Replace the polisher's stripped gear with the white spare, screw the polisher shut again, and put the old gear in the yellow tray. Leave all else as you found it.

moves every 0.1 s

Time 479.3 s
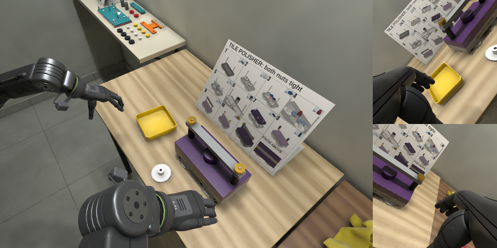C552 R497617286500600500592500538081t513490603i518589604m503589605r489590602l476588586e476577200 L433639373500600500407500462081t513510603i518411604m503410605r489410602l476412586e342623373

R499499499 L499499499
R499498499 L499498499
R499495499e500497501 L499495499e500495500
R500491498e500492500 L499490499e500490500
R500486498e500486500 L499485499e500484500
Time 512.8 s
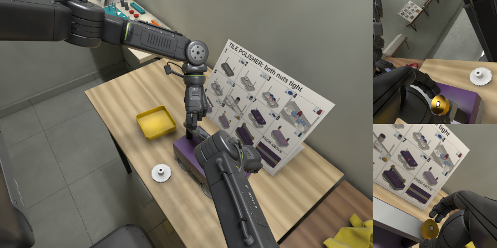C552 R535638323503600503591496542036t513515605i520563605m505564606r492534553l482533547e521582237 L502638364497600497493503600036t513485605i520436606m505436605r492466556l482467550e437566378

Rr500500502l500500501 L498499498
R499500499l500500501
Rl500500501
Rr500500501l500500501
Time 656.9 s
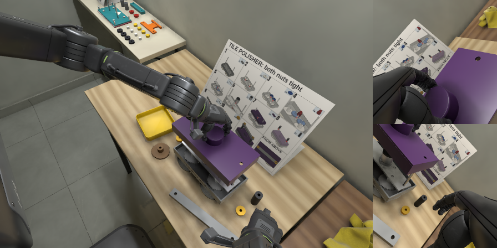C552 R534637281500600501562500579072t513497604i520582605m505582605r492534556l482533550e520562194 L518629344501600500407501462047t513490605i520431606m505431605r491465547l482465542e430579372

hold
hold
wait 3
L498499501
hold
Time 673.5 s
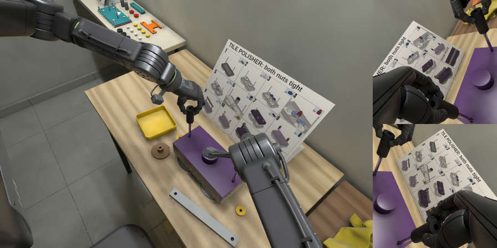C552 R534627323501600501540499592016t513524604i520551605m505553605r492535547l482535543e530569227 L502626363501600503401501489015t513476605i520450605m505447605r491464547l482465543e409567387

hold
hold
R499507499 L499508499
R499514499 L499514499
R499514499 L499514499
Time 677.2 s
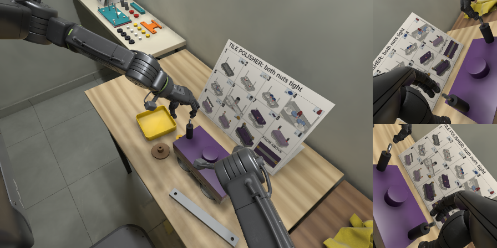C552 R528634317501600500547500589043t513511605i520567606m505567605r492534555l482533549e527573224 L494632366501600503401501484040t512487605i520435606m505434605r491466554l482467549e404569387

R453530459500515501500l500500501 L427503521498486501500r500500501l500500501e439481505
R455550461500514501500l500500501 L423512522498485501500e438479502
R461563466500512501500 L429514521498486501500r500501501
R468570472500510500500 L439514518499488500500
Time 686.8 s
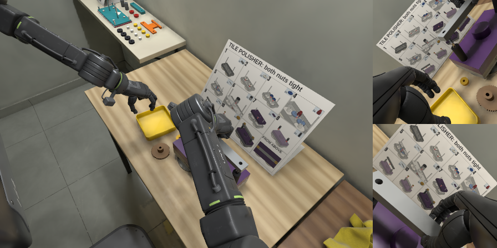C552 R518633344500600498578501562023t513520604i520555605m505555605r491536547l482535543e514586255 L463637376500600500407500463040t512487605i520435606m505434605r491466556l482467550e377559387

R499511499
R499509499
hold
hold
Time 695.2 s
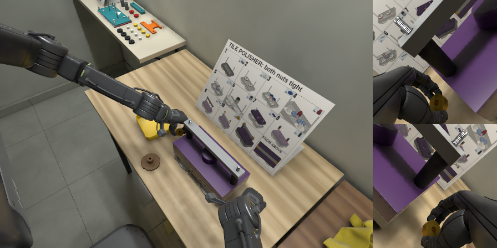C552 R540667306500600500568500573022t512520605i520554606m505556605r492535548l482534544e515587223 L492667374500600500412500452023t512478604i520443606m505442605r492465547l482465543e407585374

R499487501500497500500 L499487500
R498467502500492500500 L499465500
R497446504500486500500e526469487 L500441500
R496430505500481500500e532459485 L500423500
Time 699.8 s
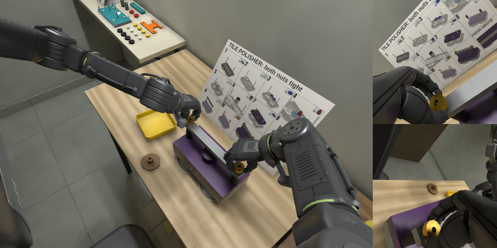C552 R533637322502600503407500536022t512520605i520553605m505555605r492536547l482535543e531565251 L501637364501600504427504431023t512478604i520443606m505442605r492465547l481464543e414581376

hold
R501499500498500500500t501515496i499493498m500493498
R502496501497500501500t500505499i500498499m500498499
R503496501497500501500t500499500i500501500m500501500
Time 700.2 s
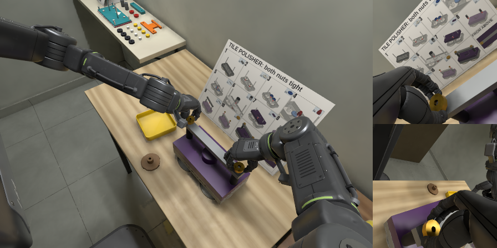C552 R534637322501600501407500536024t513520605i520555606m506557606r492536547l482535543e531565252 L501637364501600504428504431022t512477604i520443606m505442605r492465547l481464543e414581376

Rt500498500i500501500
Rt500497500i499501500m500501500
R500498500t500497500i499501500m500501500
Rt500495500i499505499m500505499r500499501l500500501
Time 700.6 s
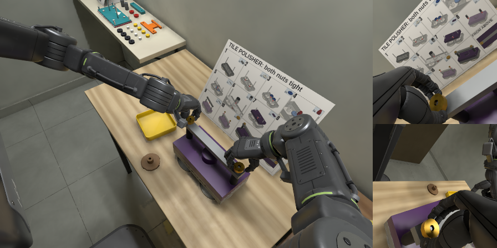C552 R534637323500600500407500536030t513517605i520558606m506559606r492536547l482535543e531565254 L501637364501600504427504431022t512477604i520443606m505442605r492465547l481464543e414581376

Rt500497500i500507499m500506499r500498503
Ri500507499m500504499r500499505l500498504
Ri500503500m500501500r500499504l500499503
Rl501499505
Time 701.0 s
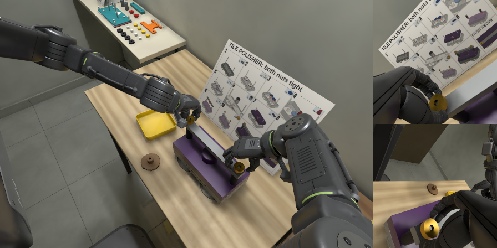C552 R534637323500600500407500536038t512514605i520565605m506564605r492534552l481534546e531564254 L501637364501600504427504431022t512477604i520443606m505442605r492465547l481464543e414581376

Rt500501500i500499500r500500502
Rt500504500i500498500m500498500r500500504l501499503 Lt502488497i499508498m500507498r500499500
R499500499t500505500i500495500m500495500 Lt501496499i500503499m500502499
Rt500505500 Lt500499500i500501500m500501500r500501500
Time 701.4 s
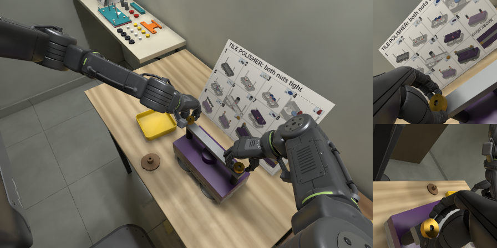C552 R534637323500600500407500536031t513518605i519561605m506561605r492534555l482533550e531564254 L501637364501600504427504431024t512478604i520442606m505442605r492464547l481464543e414581376

R499501499t500505500i500496500m500495500 Lt500499500i499500500m500501500r500501500
R499500499500503500500t500501500i501500500m499500500 L499500499500503500500t500499500i500501500m500501500
R499500499500521500500t502520494i499491498m499491497r500500499l500500499 L499501499500521501500i500501500
R499500499500542500500t505538482i498481494m499482492r500500497l500500498e508500462 L499501499501542502500
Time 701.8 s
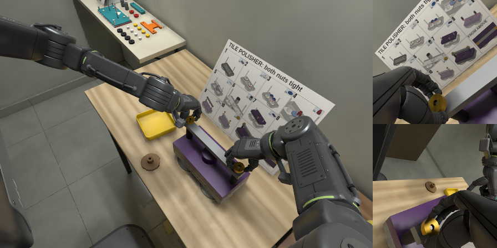C552 R534637323501600500411501546023t512522604i520558605m505557605r492534555l482533550e531565252 L502638364501600504421503439025t512479605i520442606m505441606r492465547l481464543e414581377

R499499499500558500500t507545472i497476490m499477488 L499500499501558503500t500498500
R499499498501566500500t506541476i497478491m500480490l501500498 L498499499501565503500i499502500e496457531
R499499499501565500500t505538480i497479492m499480491r500500498l501500498 L498498500500565502500t500497499m500502499
R498498498502562501500t505533484i498483494m496483493r500500498 L499497501499561502500t500497499m501503499
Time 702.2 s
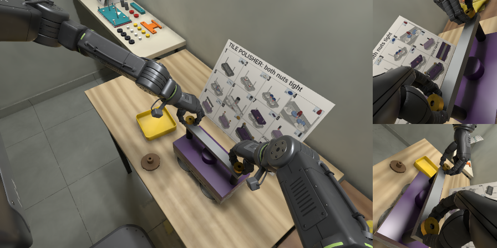C552 R534637323502600497460503592022t511523604i519558605m509557604r492534552l483533547e534563238 L501639363499600505400499503024t513478604i520443606m504440606r492465547l481464543e412570385

R497498498503558501500t504526489i499486496m496486495r500500498l500500498 L500497502499557502500m501504499
R497498499504555501500t505518494i500491498m497490497r500500498l500500498 L501497503500553501500
R497498500503553500500t505511497i500493499m499494499r500500498 L501497503500552501500i501500500m500505499
R498498500503557500500t505507498i499495499m500496499r500500498l500501498 L501497503500556501500t498498500
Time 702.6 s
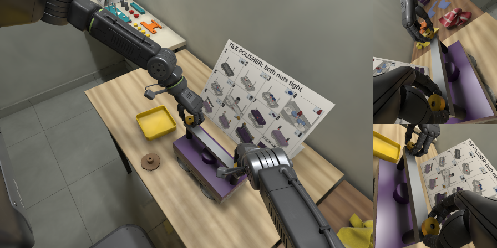C552 R534637322500600498518502598023t511523604i521559605m505558605r492533550l483533545e533565230 L501638364499600506419496558024t514479604i520443606m505442606r492465547l481464543e419557390

R498498501502563499500t505504499i499496499m500496499 L501497501499562501500t497497499i501500499m499504498
R499498501502568498500t504505499i499495499r499501499 L500497499498567502500
R500498500501570498500t505510498i499493499m500493498l500501500 L499497497498568502500t498496499e550510475
R499498500501555498500t505520494i499489497m499490496r499501500 L499496497498553501500t499498500r500501504l501502504
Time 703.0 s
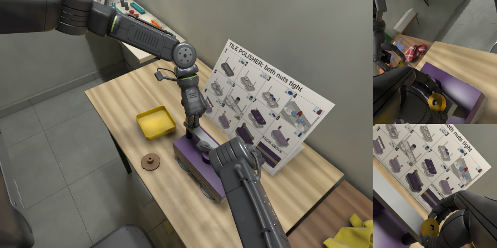C552 R534637322499600499578501563024t512521604i520558605m505556605r491534548l482534544e525577232 L501638365501600506475495597024t512479604i521442605m504443605r492465547l482465543e429561385

R499498499501535498500t506530488i498485495m499486494r500501500 L500496497498533501500t502489498i499505499m501505498r500501507l501503506
Rt505529489i498487496m500488495r500501499l500501499 Lt503478493i498510497m500510496r500500504l501502504
Rt504526490m500489496 Lt504471489i498513496m500513495r500499500l500500499
Rt504524492i499489497m500491497r500501499 Lt502475491i498510497m500510496r500500498
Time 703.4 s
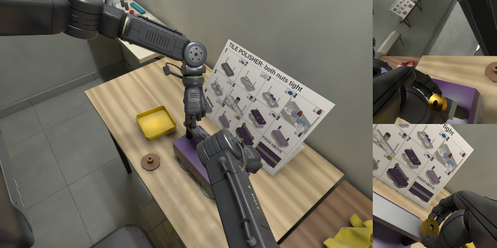C552 R534637322500600500589500545022t513522604i520557605m505556605r491535548l482535543e521582236 L502638364501600504495496600022t513478604i520444605m504444605r492466551l482467546e436561381

Rt504520494i499491498m500493498r500501499 Lt501479493i498509498m500509497r500500498
Rt503514496i499494498m500495498 Lt500483495i499507499m500506498l500500499
R499498500499500501500t501506499i499497499m500498499 L498496499500500499500t500493498i500503499m500503499
R499498501497498503500t500499500i499500500m500500499r500499500 L498494499499498497500t501500500i501500500m500500499r500500501l500500501
R499498501497482504500t500499500i500501500m500501500 L498494500498482496500t500501500i500499500m500499500
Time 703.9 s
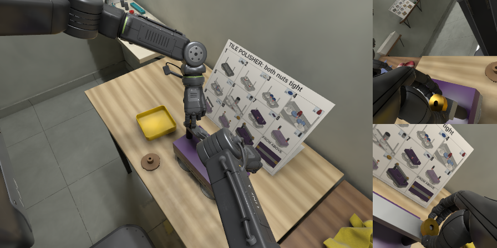C552 R534637322499600499589501545025t512520604i520558605m505557605r492536547l482535543e521582236 L502638364502600504495496600024t513480605i521443605m504443605r492466550l482467545e436561381

R499498500498461504500t500499500i500502500m500501500e518479485 L499495500498460496500t500501500i500498500m500498500
R499498499501443503500t500499500i500502500m500502500 L498498501498442497500t500501499i500497499m500497500e456494521
R499499499502434502500t500496500i500504500m500504500r500500501 L499499500498432498500t500504500i500496500m500496500
R500498498503436502500t500495500i500504500m501505500r500499503l500499501 L498499500497434497500i499495500m500496500r500500502l500500501
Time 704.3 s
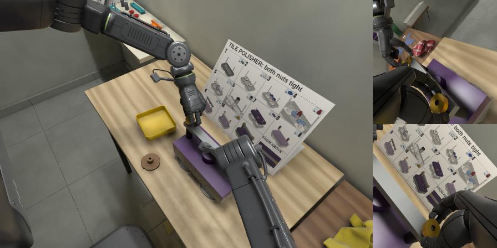C552 R533637323496600496556506582030t512518605i520561605m504560605r492535547l482535543e527575231 L501637365502600505447497585030t513482604i521440605m504440605r492466551l482467546e424559387

R501498498503444502500m501505500l500498504 L499498498496441496500i499495500m501496500
R502497499504450502500t500498500i500501500m501503500r500499505l500499503 L498497496496449496500i499497500m501498500r500500503l500500502e480495507
R502498499503451502500m500501500r500500504l501498503 L499497494496450496500i499500500e475518498
R503498500503447502500m500499500l501499504 L499498495496446496500i500501500r500500502l501501503
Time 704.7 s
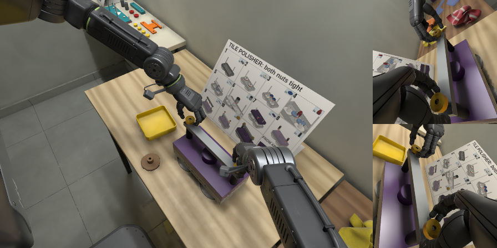C552 R533637322497600496500504600037t512515604i520564605m505565605r492534552l482533546e533565231 L501637365501600504408500540036t513485605i520435605m505436605r492466554l482467548e417557391

R502498500503442502500r500500503 L501498498497439496500
R500497501504436503500r500500502 L501497502499433495500t499500500l500500501
R499496502504432504500 L501497503499428495500e497549470
R498497501504429504500 L501497503499425496500e513542469
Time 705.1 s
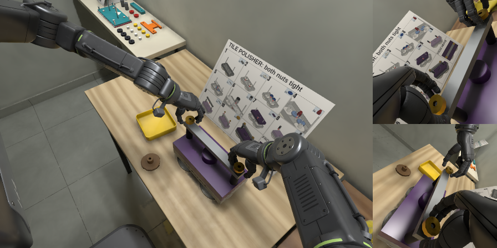C552 R534637322498600495439503579037t512515604i520563605m505564605r492534555l482532550e532565241 L501637364502600502403502474036t513485605i520436605m505436605r492466555l482467550e410572384

R497497501504436504500e487498564 L500498502499433496500
R497497501503456503500 L499498501500453497500
R497497500501476502500
hold
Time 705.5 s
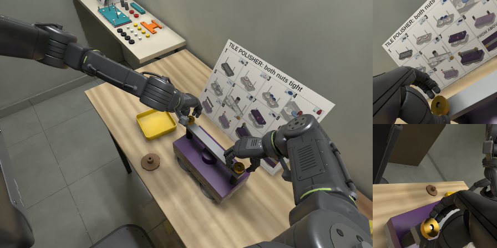C552 R534637323496600498407497536037t512515604i520563605m505564605r492534555l482533550e530565256 L502637365505600502434504425036t512485605i520436605m505436605r492466555l482467550e415581377

hold
hold
hold
R499500499501500498500t500505500i500496500m500496500 L501501500499501503500t500495500i500504500m500504500
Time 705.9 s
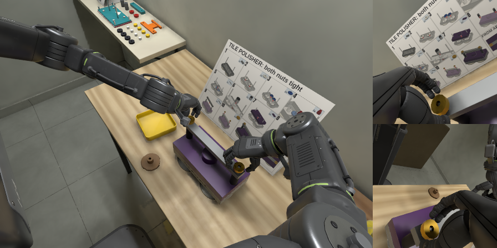C552 R534637323496600497406497533037t512515604i520563605m505564605r492534555l482533550e529565257 L501637364504600503436505423036t512485605i520436605m505436605r492466555l482467550e415581376

R499501499503501496500m500495500 L501501500497501504500
Rt500505500i500496500m500495500 L501500499497500504500t500495500i500504500m500504500
R499500498502503497500t500504500i500496500m500496500 L500500499498503502500t501500500i500504500m500504500
R499500498501521499500t501513497i500494499m500494498r500500499 L500500499500522501500t501494499i500502500m500502500
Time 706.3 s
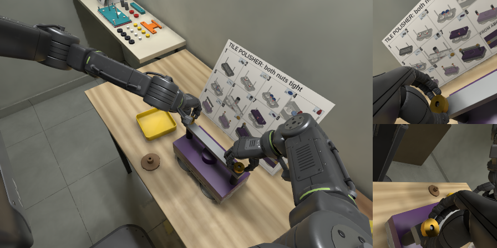C552 R534637323500600500406500534027t512519605i520559605m505559605r492534555l482533550e530565255 L502637364501600500435500424028t512481605i520441605m505441605r492466555l482467550e416581376

R499500499500541499500t504532487i498485495m499485493r500500498l500500498 L500500500500544501500t503477493i499509498m500509497r500500498l501500499e485477522
R500499499500558500500t507545473i497477490m499477488e510498448 L499499500500561500500t505461481i498517494m499517492l501500498
R499499499501566500500t507541477i497479492m499480490r500500497l501500498 L499499500500568500500t506456475i497520492m499520490r500500497
R499498499502566500500t506538479m501481491l501500498 L499498500499568499500t504460478i498517493m499518491l500500498
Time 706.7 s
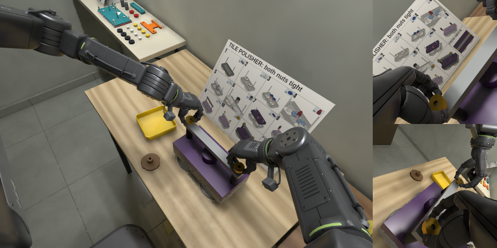C552 R534637322502600498434503575020t513524604i519558605m501555604r492534553l482533548e533564242 L501638364499600500405499468021t514477604i520444604m504443604r492466553l483467548e412573383

R499498499502562501500t504533484i499482494m503485494r500500498 L500498500499565499500t503463481i498518494m500519492r500500498l500500498
R498498499503557501500t502527489i499485496m502487496r500500498l500500498 L500498501499560499500t501469486i499515495m501515494r500500498
R497498499503553501500t500520493i499489497m501491497r500500498l500500498 L501498502499554498500t500475490i498512497m503512496r500500498l500500498
R497498500503551501500t499514496i498492498m501494498r500500498 L502498502500551498500t499482494i498508498m503509497r499500498
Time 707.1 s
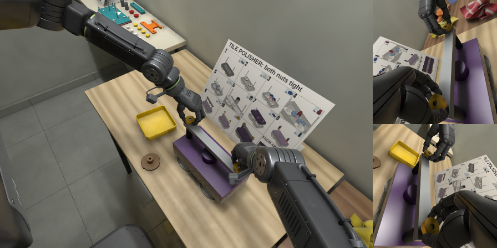C552 R534637322501600497493503600022t512523604i521557605m505557605r492534550l483533546e534562232 L501638364498600500407498535021t514477604i521444605m503443604r492466551l482467546e417559390

R498499500503554500500t500510498i498494499m500495499r500500498l500501498 L502498501500554498500t498487496i498505499m502506498r499500498l500499498
R499499500502561499500t502506499i498496499m500496499r500501498 L501498500499562499500t497491498i499504499m501505499r500500498
R500499501502567499500t504504499i499497499m500496499 L501498500498569499500t496493498i499503499m500503499r500499498l500499498e543513479
R501499500502571498500t505502500m501496499l500501500 L501498499497572499500m500504499
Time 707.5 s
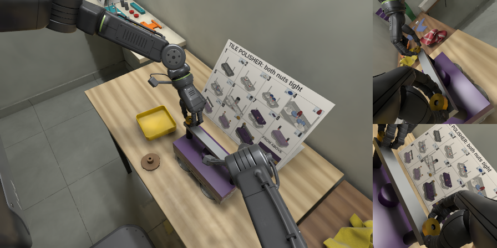C552 R533637322499600499551502586023t510523604i520558605m505559605r492534548l482534544e527573230 L501638365499600502445498583023t514478604i521442605m505442605r492466548l482466544e425561386

R501498500502559498500t504505499i499495499m501494498r499501500 L501497499497560499500t497490498i499505499m500506499l500499499
R500498499501539498500t504512497i498493499m500492498 L500497498498539500500t498484495i498509498m500510497r500499500
Rt504521493i498489497m499489496 Lt500474490i498514496m500514495
Rt504523492 Lt500473490i498514496r500499500
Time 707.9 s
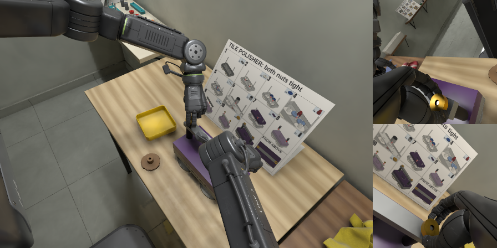C552 R534637323500600500587500550023t512521604i520557605m505557605r491535548l482534544e521582235 L502637365501600500493500600022t514477604i520443605m505443605r492465548l482465543e436563380

Rt503521493i499490497m500491496r500501499l500501499 Lt499476491i498512496m500512495r500499499
Rt503518495i499491498m501492497 Lt499479493i498510497m500510496
R500499499t502515496i499493498m501493497 Lt499485495i498507498m500507497
R500498500499500501500t501507498i499497499m500497499 L499498498501500499500t499493498i499503499m500503499
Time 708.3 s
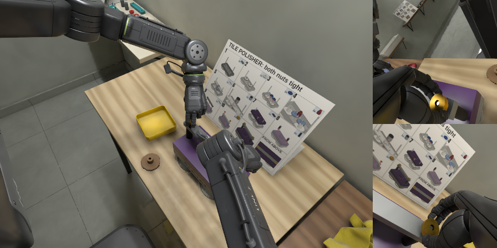C552 R534637322500600500588500548023t512522604i520557605m505557605r491536547l482535543e521582235 L502637365500600500495500600022t513478604i521443605m506443605r492464547l482465543e437563380

R500498500498499503500t500501500i499500500m499500500r500499501l500499501e505494505 L498498498503499497500t501500500i501500500m500501500r500500501
R500498500497486504500t500499500i500501500m499501500 L498498498503485496500t500501500i500499500m500499500
R499498499498465504500t500499500i500502500m500502500 L497498499502464497500i500498500m500498500e466496518
R499499499500447503500t500499500i500502500m500502500 L497498499500445497500t500501500i500498500m500498500
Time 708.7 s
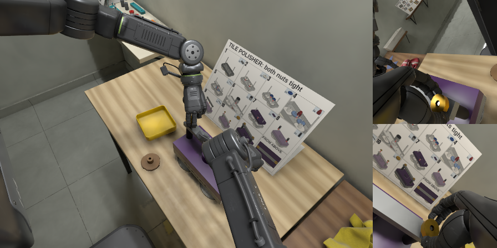C552 R534637323497600497581504559027t512519605i520558605m504558605r491535548l481534544e523580235 L502637365503600503482498598026t513480605i521441605m506441605r492464548l482465543e432562383

R498499498502436503500t500498500i500503500m500503500 L497499500498434497500t500502500i500497500m500497500
R499498498503436502500t500495500i500504500m500505500r500500502l500500501 L498499499497433497500t500506500i499494500m500495500r500502502l500501501e464483519
R501497499504442502500t500496500r500498503 L498498498496439497500t500505500i499495500r500501503l500502504e475483514
R502497499504448502500m501502500r500499505l501499505 L499497496496445496500t500503500r500502505l500501503e478496507
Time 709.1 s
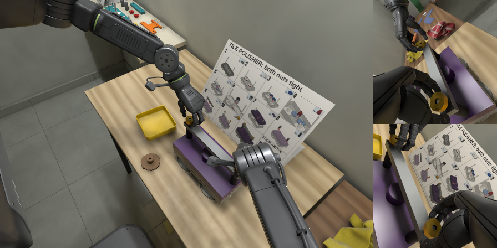C552 R533637322497600495526506596035t512516605i520563605m505563605r491534550l481534545e530569230 L501637365502600505423498564036t513484605i521436605m506436605r492465549l482466544e420558390

R503498499503449502500 L499498495496447496500i499501500m499500500l501502503e473518498
R503498499503447502500r500501503 L500498495496444496500r500500503l501501504
R502497500503442502500r500500502 L500497498498439496500r500500502
R499497501504436503500l500500501 L501497502499432495500r500500502
